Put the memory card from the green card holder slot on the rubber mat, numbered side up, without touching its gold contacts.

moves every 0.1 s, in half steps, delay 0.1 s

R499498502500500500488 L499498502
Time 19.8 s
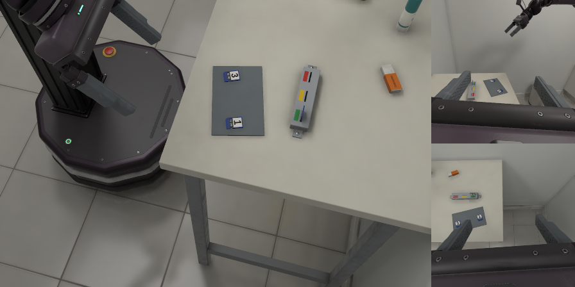C563 R476632345566573482479495402110e357571373 L540638456455507411411499546110e503615564

R505504506
R517514513500500500476
R539528525
R559546538501502498463
R573560546
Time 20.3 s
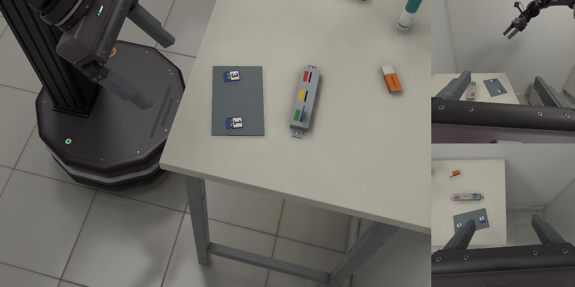C563 R483637349566573482479495402090e361572367 L540638456455507411411499545110e503615564

R578570550501502498478
R578576553502502497500
R575580553502502497488
R572584551501504498500 L495498504
R572586548500504497488
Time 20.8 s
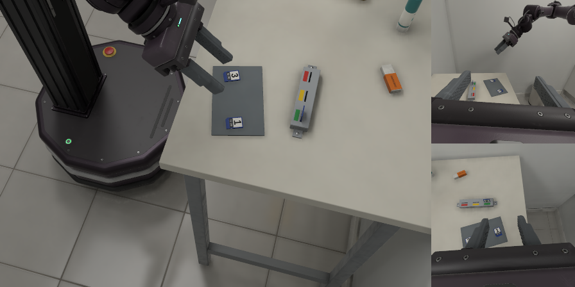C563 R502656362567573483477498403049e387589346 L540638455455507411411499546110e503615564

R570586544500502497500
R566588536501502498500
R559582525
R550574514e550560514
R536556505500500497500
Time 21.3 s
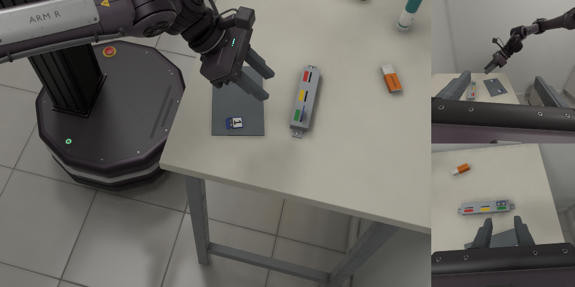C563 R523682373567572482475500403037e409618344 L540638456455507411411499545110e502615564

R522534497
R510518497
hold
hold
R498498499
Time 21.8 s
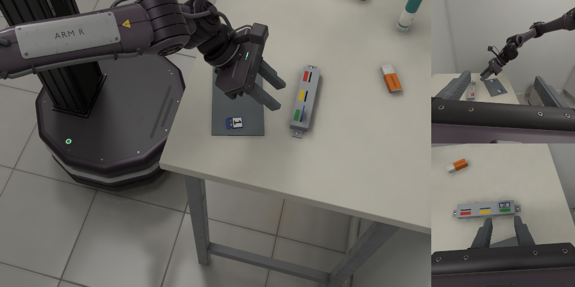C563 R528690373568571482474500403037e414624346 L540638456455507411411499546110e502615564

R498498499
hold
hold
R497496500
hold
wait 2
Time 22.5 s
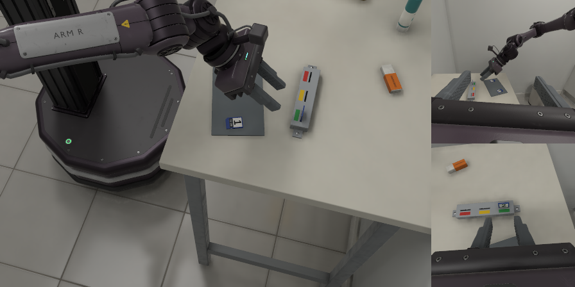C563 R528689373568571482475500403037e414624346 L540638456454507411411499546110e502615564

R505504496
R515510494500502500500
R522516492
R526520492
R526520492
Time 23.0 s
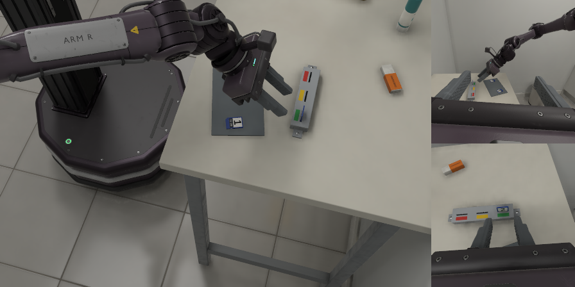C563 R532692371567571481474500404037e416626347 L540638456455507411411499546110e502615564

R523516493
R519514495
R512512497
R506506499
R501502498
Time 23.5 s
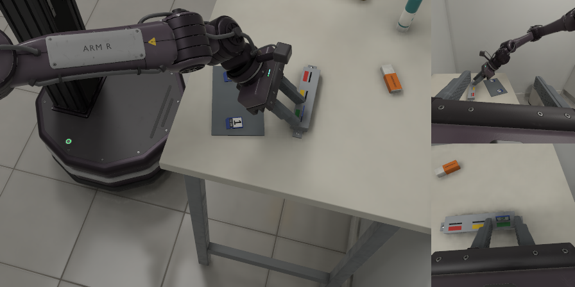C563 R537697369567571481474500404037e421630349 L540638456455507411411499546110e502615564

R500500500
R499500502502500501500
hold
R499498502500500500483
hold
hold
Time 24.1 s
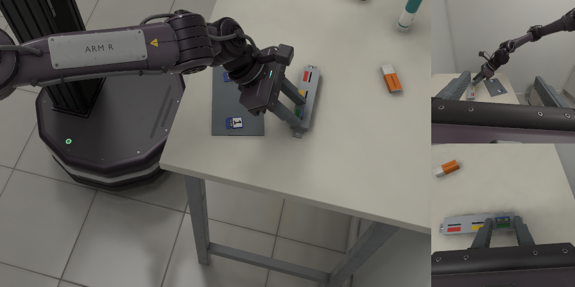C563 R538698369567572482474500404037e421630349 L540638456455507411411499546110e502615564

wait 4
R497498500500500500495
hold
hold
R499492502
R497484500
R497474500
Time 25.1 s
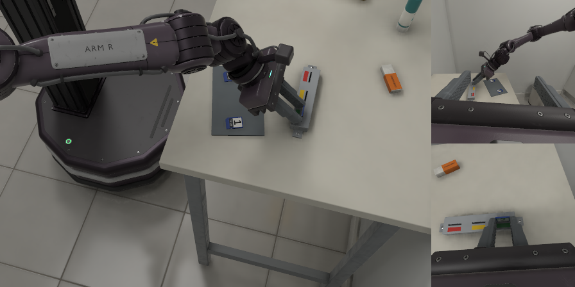C563 R538697369567572482474500404023e421630349 L540638456454507411411499546110e502615564

R497466500501502498500
R491462505508510496500
R481462511519520495500
R473470515535536491500
R465478519550550488500
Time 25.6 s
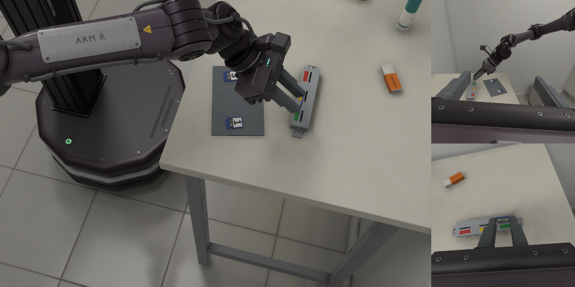C563 R536688370568572482466508406023e419628348 L540638456454507411411499546110e502615564

R461484521561560484500
R461488521565566482500
R464492520566568483500
R464494520568568484500
R464498517569570485500
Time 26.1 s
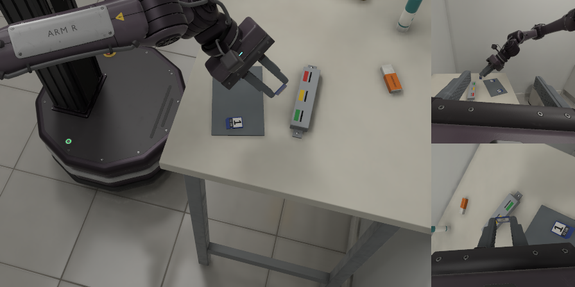C563 R526684376568572484430557457023e411627347 L540638456454507411411499546110e502615564

R462502516569570485500
R463504515569570485500
R465508513569570485500e477490497
R465512509569570485500
R467516507568568487500
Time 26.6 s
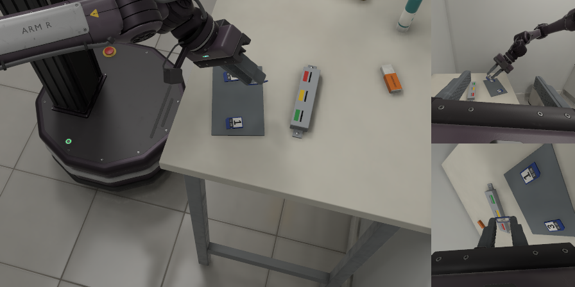C563 R516685380568572487441564548023e403625347 L540638456454507411411499546110e502615564

R470522507567566489500
R475524503564566489500
R482526501559560490500
R484526501550550491500
R490524500535536494500
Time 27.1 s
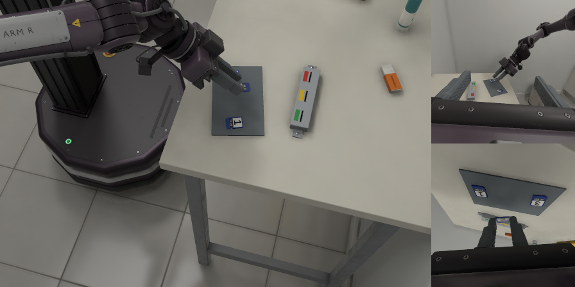C563 R509692381568573490495519598023e397623347 L540638456455507411411499546110e502615564

R493520499521522496500
R496512502510510497500
R497508500
hold
hold
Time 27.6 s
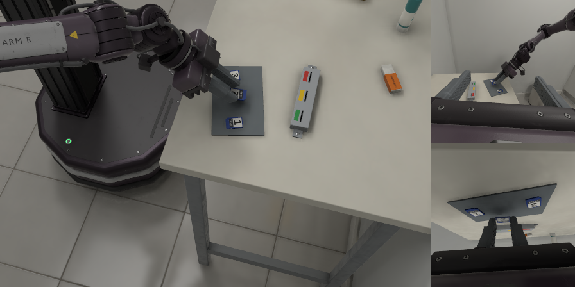C563 R508696380568572490514500599023e395625348 L540638456455507411411499546110e502615564

hold
R498498503500500500500
hold
R499506502
R497512500500500497500
R497514500
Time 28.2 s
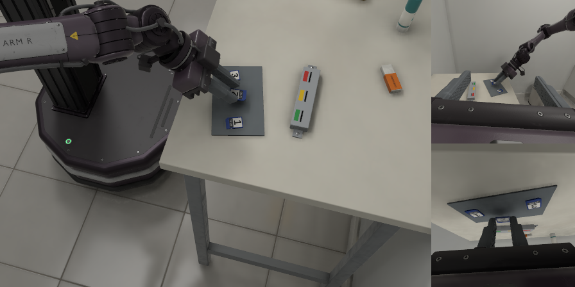C563 R508698380568572490514500599023e395626348 L540638456454507411411499546110e502615564

R497514500500500497500
R497510500
R499506502
hold
hold
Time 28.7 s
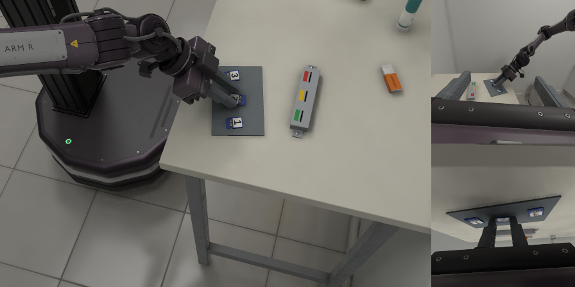C563 R508701380570571490514500599023e394628349 L540638456455507411411499546110e502615564

R497498500
hold
R497498500500500500512
hold
R499498502
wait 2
